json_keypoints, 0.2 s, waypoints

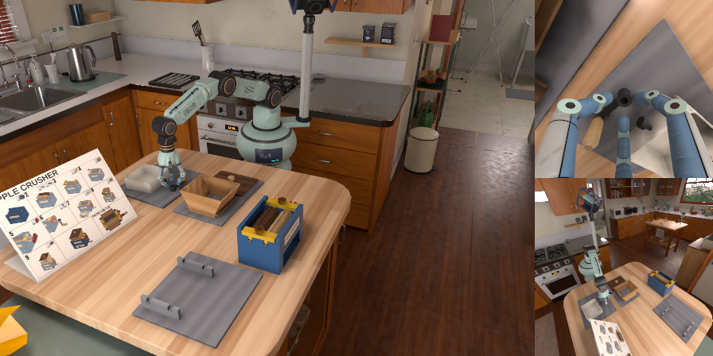R 501 -448 966, 1 0 -100, -31 -95 0, 37, tips 0 -27 147, 23 13 147, -23 13 146. Base. Camera 2033 -170 1845, -86 7 -50, 9 100 -1
{"arm": {"points": [500.7, -448.2, 1086.1, 510.3, -420.9, 966.2, 492.6, -475.5, 966.1], "thumb": [0.0, -26.9, 146.9], "index": [23.3, 13.2, 146.9], "middle": [-23.0, 12.9, 146.5]}, "base": [0.0, 0.0, 0.000]}

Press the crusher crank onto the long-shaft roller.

{"arm": {"points": [500.5, -448.6, 1070.4, 510.3, -421.2, 950.4, 492.5, -476.4, 950.4], "thumb": [0.0, -27.2, 146.9], "index": [23.3, 13.3, 146.9], "middle": [-23.0, 13.0, 146.4]}}
